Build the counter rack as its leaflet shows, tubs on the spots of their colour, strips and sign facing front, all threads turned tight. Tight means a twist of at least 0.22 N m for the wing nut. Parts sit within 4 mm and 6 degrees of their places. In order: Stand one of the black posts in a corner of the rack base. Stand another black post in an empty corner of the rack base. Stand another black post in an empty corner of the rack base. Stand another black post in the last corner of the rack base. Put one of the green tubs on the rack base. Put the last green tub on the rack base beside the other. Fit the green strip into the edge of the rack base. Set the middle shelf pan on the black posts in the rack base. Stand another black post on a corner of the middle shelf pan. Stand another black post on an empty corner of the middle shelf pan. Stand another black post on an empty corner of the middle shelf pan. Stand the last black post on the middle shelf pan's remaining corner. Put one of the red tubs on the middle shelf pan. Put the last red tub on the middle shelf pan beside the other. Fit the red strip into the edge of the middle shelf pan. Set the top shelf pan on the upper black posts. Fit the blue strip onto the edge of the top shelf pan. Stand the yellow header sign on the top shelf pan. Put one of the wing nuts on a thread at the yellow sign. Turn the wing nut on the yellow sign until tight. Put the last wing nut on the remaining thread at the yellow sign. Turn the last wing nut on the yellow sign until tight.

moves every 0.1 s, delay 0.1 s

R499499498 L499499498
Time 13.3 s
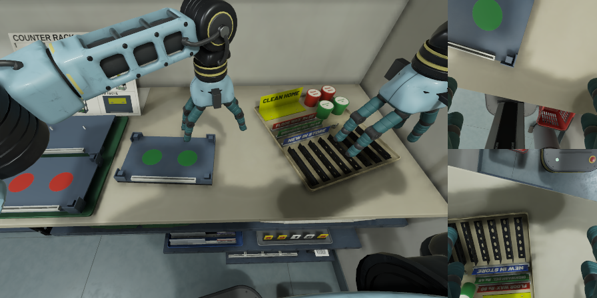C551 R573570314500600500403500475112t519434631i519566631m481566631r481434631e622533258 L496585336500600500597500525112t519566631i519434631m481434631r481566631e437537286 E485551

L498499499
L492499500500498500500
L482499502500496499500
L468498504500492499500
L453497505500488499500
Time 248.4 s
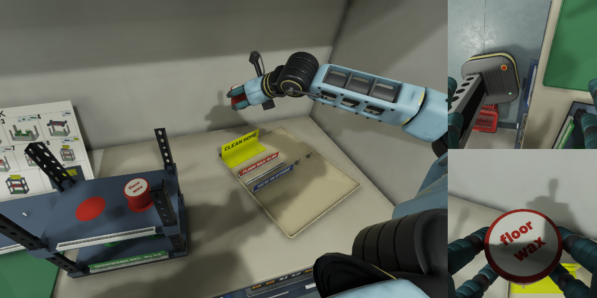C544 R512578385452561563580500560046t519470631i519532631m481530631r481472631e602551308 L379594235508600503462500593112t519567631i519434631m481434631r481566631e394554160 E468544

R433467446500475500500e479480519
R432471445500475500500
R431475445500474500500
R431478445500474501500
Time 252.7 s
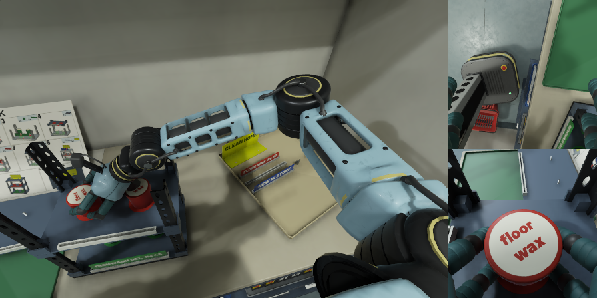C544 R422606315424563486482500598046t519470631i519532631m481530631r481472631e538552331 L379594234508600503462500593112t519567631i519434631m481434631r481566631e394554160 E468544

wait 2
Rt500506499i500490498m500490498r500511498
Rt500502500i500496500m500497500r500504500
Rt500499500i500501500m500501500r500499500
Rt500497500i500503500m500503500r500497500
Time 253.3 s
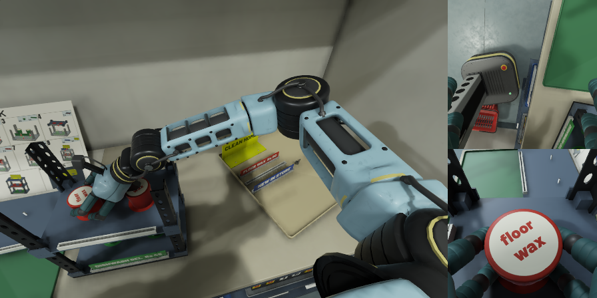C544 R422607315424563486482500598049t519469631i519533631m481531631r481471631e538552331 L379594235508600503462500593112t519567631i519434631m481434631r481566631e394554160 E468544

Rt500495500i500505500m500505500r500495500
Rt500493500i500506500m500507500r500490500
Rt500495500i500503500m500508500r500490500
Rt500498500m500508500r500491500
R501500500m500507500r500493500
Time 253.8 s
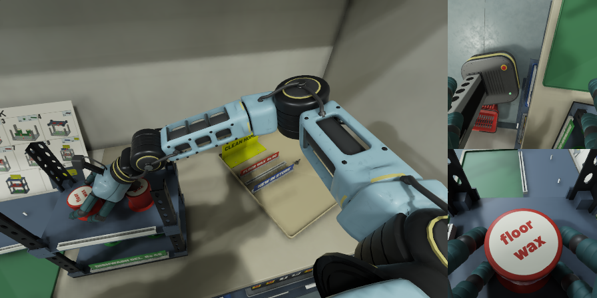C544 R422607315424563486482500598060t519462631i519539631m481536631r481463631e538552331 L379594235508600503462500593112t519567631i519434631m481434631r481566631e394554160 E468544

R502493500e501495500
R502484500r500498500e502490500
R506467500500502500500m500501500r500503500e506480500
R510456500500504499500m500498500r500504500
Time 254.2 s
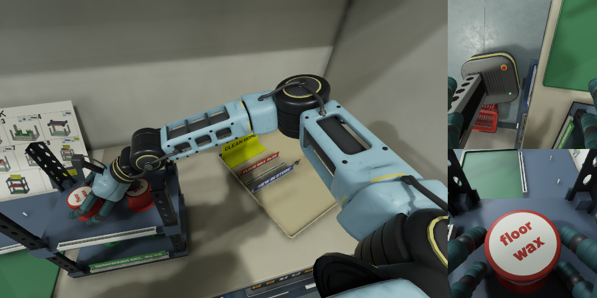C544 R422605315424563486482500598060t519462631i519539631m481541631r481457631e538551331 L379594235508600503462500593112t519567631i519434631m481434631r481566631e394554160 E468544

R510461499m500497500r500504500
R507475499m500497500
hold
hold
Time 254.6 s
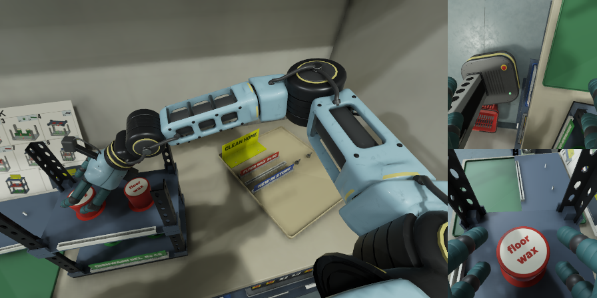C544 R424594315424564489485500599060t519462631i519539631m481540631r481461631e541545331 L379594234508600503462500593112t519567631i519434631m481434631r481566631e394554160 E468544

hold
hold
R519479500501510497500t500506500i500494500m500494500r500506500
R537460501501520493500t500512500i500488500m500488500r500512500
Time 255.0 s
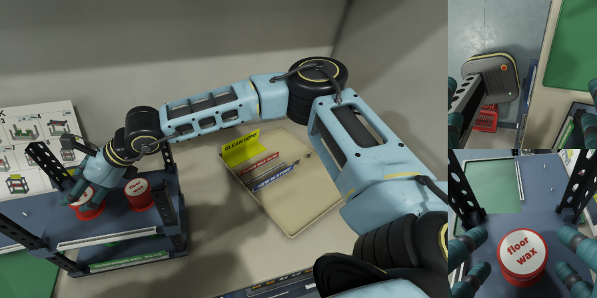C544 R425593315424564489486500599060t519462631i519538631m481539631r481462631e542543331 L379594234508600503462500593112t519567631i519434631m481434631r481566631e394554160 E468544

R555445504501530490500t500512500i500488500m500488500r500512500
R565444505500535489500t500512500i500488500m500488500r500512500
R569450508498538488500t500512500i500488500m500488500r500512500
R569458512497540488500t500502500i500494500m500494500r500506500
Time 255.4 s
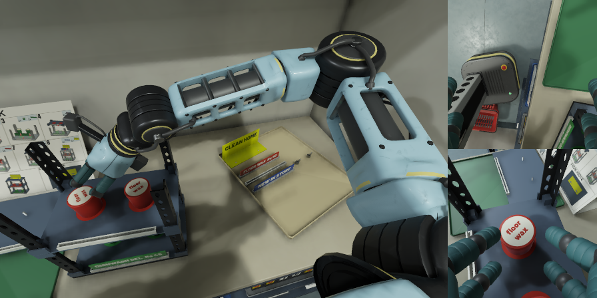C544 R440579317430571510514500599032t519477631i519525631m481525631r481475631e554530328 L379594234508600503462500593112t519567631i519434631m481434631r481566631e394554160 E468544

R568466515495540487500t500504499i500493499m500494499r500507499
R567473518494540487500t500503500i500495500m500496500r500505500e527476485
R566480520493540488500t500503499i500496499m500496499r500504499
R565486522492541488500t500506498i500492497m500492497r500508497
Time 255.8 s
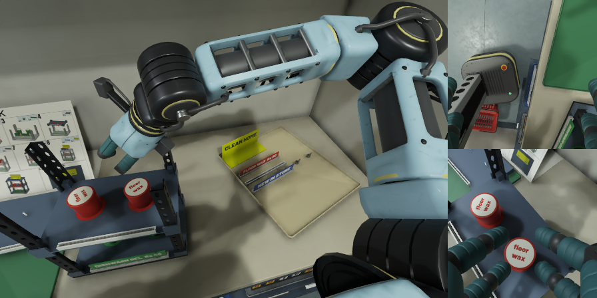C544 R460568322448579531553501585019t519482631i519517631m481518631r481483631e564523324 L379594235508600503462500593112t519567631i519434631m481434631r481566631e394554160 E468544

R564494525491541489500t500501500i500498500m500499500r500502500
R562499527490541490500t500503500i500494499m500495499r500506499
R560507530489540491500t500497502i500503502m500504502r500497502
R559513532489540492500t500501500i500497500m500497500r500502500e521506495
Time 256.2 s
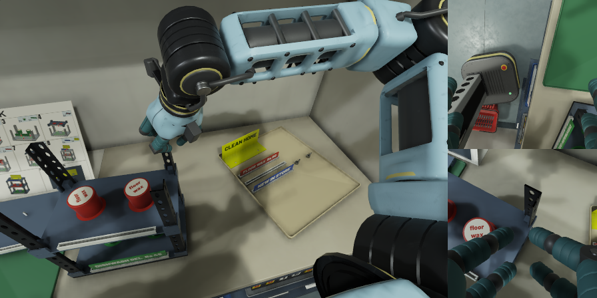C544 R477567329469586540580501560012t519485630i519513630m481515630r481487630e569522322 L379594235508600503462500593112t519567631i519434631m481434631r481566631e394554160 E468544

R558521535488540494500t500499500i500504501m500502501r500496501
R558526537488541495500m500501501
R557533539487541496500t500499501
R556540541487541498500
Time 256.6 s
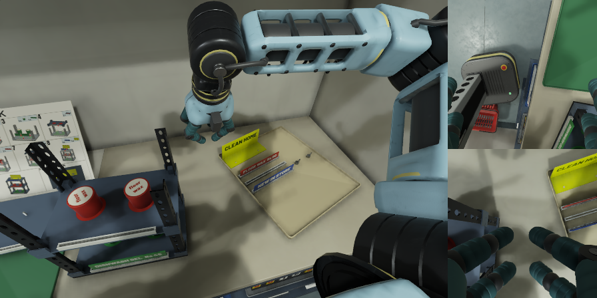C544 R497573340493593536598501517014t519484630i519515631m481515631r481485631e578527321 L379594235508600503462500593112t519567631i519434631m481434631r481566631e394554160 E468544

R553547544487540499500
R552553546488539501500
R550558547488538502500
R548561547489538503500e510522500
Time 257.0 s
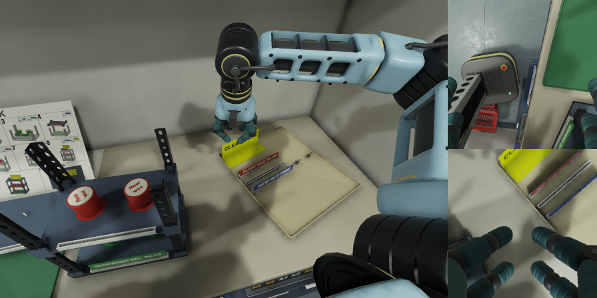C544 R510584352504597525598501481016t519484631i519516631m481516631r481484631e583534321 L379594235508600503462500593112t519567631i519434631m481434631r481566631e394554160 E468544

R545564546490536504500
R541567545491534504500
R538569545493532505500
R536570544494530505500
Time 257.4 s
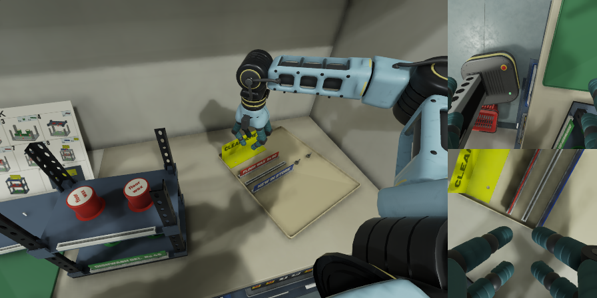C544 R525606367507599508582499442016t519484631i519516631m481516631r481484631e585542321 L379594235508600503462500593112t519567631i519434631m481434631r481566631e394554160 E468544

R533566541495527506500
R529560536496524505500
R523547529498519504500
R517534521499514503500
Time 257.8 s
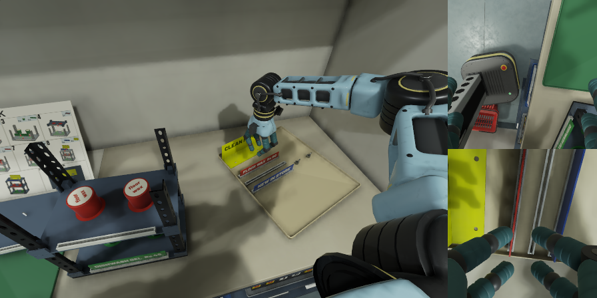C544 R533624378503600501565498424016t519484631i519516631m481516631r481484631e582547324 L379594234508600503462500593112t519567631i519434631m481434631r481566631e394554160 E468544

R511520512500509502500
R506510506
R503504502501502501500
hold
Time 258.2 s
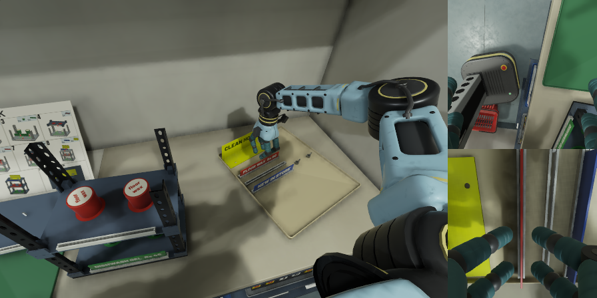C544 R537632383501600499555499416016t519484631i519516631m481516631r481484631e579550325 L379594234508600503462500593112t519567631i519434631m481434631r481566631e394554160 E468544

hold
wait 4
R500500498
hold
hold
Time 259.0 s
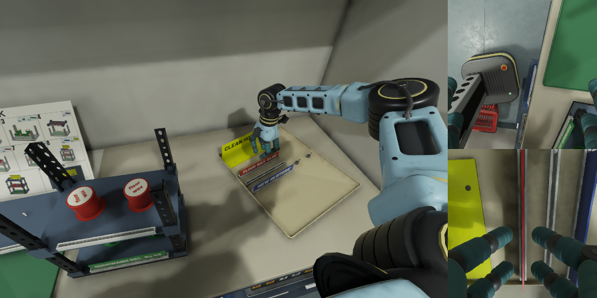C544 R537633383500600499554499416016t519484631i519516631m481516631r481484631e579550325 L379594234508600503462500593112t519567631i519434631m481434631r481566631e394554160 E468544

hold
R500503499
R500507499
R501515500501500500500
R501523500
R501528500
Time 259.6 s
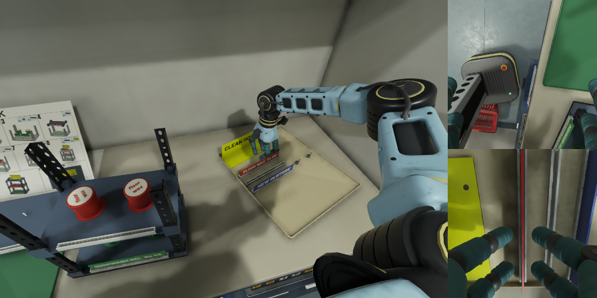C544 R537635383500600499554499416016t519484631i519516631m481516631r481484631e578551326 L379594234508600503462500593112t519567631i519434631m481434631r481566631e394554160 E468544

R501530499e489509505
R501526499
R501519499
R501511499
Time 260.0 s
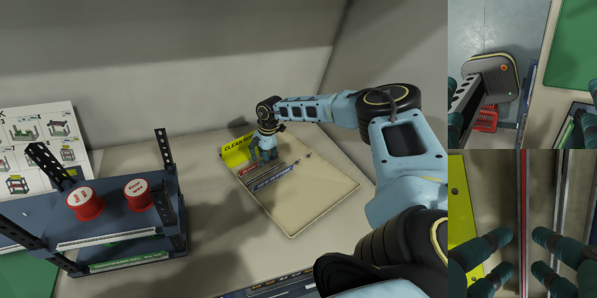C544 R537643384500600500554500416016t519484631i519516631m481516631r481484631e576554327 L379594234508600503462500593112t519567631i519434631m481434631r481566631e394554160 E468544

hold
hold
hold
R500500499
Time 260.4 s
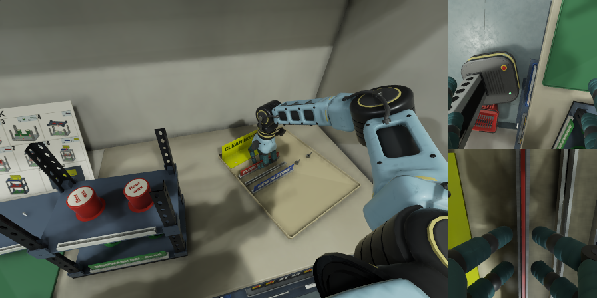C544 R537646384500600500554500416016t519484631i519516631m481516631r481484631e575555327 L379594234508600503462500593112t519567631i519434631m481434631r481566631e394554160 E468544

hold
Rt500506500i500495500m500495500r500504500
hold
Rt500506500m500495500r500504500
Rt500506500i500495500m500495500r500504500
Rt500506500i500495500m500495500r500504500
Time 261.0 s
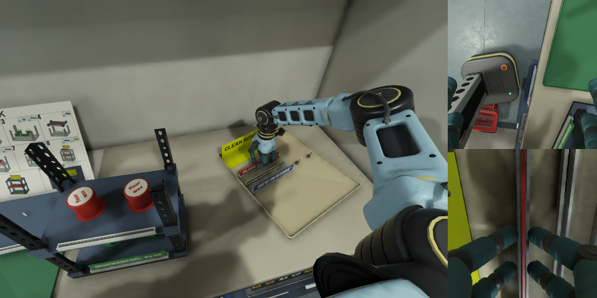C544 R537647384500600500554500416005t519490632i519512631m481511631r481488631e575555327 L379594234508600503462500593112t519567631i519434631m481434631r481566631e394554160 E468544

Ri500495500m500495500r500504500
Rt500501499i500499500m500499500r500504500
Ri500501500r500504500
Rt500503499i500498499m500497499
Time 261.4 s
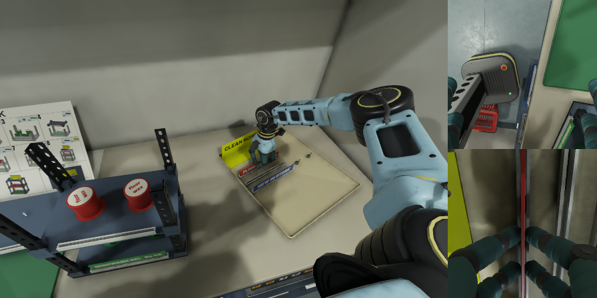C544 R537646384500600500554500416001t519493632i519509632m481509632r481492631e575555327 L379594234508600503462500593112t519567631i519434631m481434631r481566631e394554160 E468544

Rt500507498i500491497m500491497r500505498
Rt500510496i500485494m500484493r500510495
Rt500513494i500482491m500481490r500514492
Rm500482491
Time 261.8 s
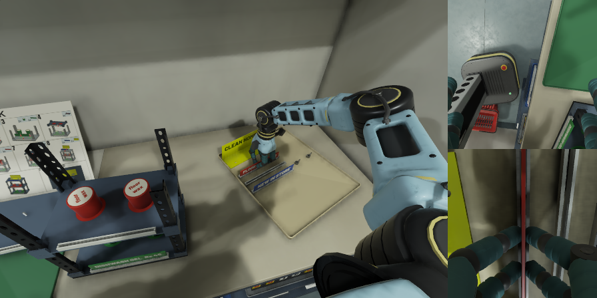C544 R537647384500600500554500416000t519494632i519508631m481508632r481493631e575555327 L379594234508600503462500593112t519567631i519434631m481434631r481566631e394554160 E468544

hold
Ri500484492
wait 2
R500492499
R500482499
R496466498500501501500
R491452496
